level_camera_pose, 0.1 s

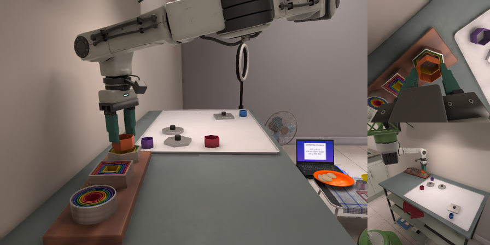R -169 196 661, 0 100 0, 50 0 86, 52. Base. Camera 289, -1 25 97, 100 3 0
R458549415500600500550500586052 B500500500

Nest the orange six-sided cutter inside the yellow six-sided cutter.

R458552415500600500550500586048
